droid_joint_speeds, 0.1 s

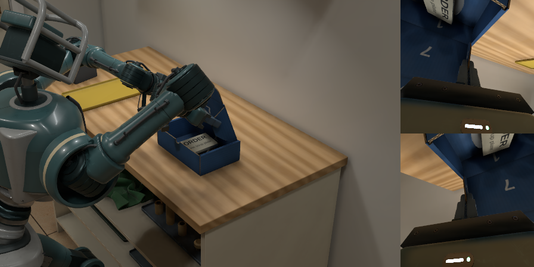R joints 132 22 -127 118 61 -66 115, 524 -98 153, 79 -8 -61, 15 99 6, 2. L joints 96 32 -88 119 45 -93 94, 523 98 153, 79 8 -61, -15 99 -6, 2. Torso joints 260. Base. Camera -385 -1276 964, 51 70 -50, 81 -59 0

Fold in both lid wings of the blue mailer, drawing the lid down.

[-0.11, -0.05, -0.17, 0.54, -1.06, -0.38, 0.94, 1.00, -0.18, 0.13, -0.29, 0.51, -0.90, -0.03, 0.46, 1.00, -0.003, 0.000, 0.000, 0.00]
